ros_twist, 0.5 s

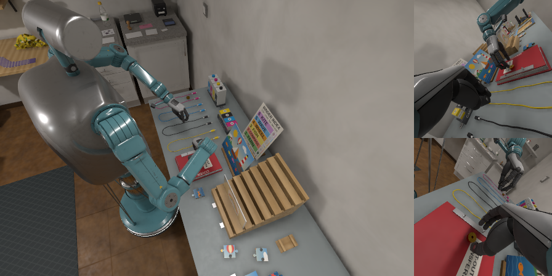R 340 -233 73, 0 0 -100, 38 92 0, 46, tips 15 16 124, 24 77 125, 6 77 125. L 402 -34 122, 11 -36 -93, -27 89 -37, 0, tips 14 -39 124, 22 -48 125, 4 -49 125. Base. Camera -31 -707 1020, 40 44 -80, 75 -67 1

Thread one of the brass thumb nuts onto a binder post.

right_twist: {linear: {x: -0.002, y: 0.001, z: -0.051}, angular: {x: 0.02, y: -0.01, z: 0.00}}
right_gripper: {position: 0.020}
right_thumb: {thumb_x: 0.000, thumb_y: 0.026, thumb_z: 0.000}
right_index: {index_x: 0.000, index_y: -0.027, index_z: 0.000}
right_middle: {middle_x: 0.000, middle_y: -0.024, middle_z: 0.000}
left_twist: {linear: {x: 0.000, y: 0.000, z: 0.000}, angular: {x: 0.00, y: 0.00, z: 0.00}}
left_gripper: {position: 0.000}
left_thumb: {thumb_x: 0.000, thumb_y: 0.000, thumb_z: 0.000}
left_index: {index_x: 0.000, index_y: 0.000, index_z: 0.000}
left_middle: {middle_x: 0.000, middle_y: 0.000, middle_z: 0.000}
cmd_vel: {linear: {x: 0.000, y: 0.000}, angular: {z: 0.000}}
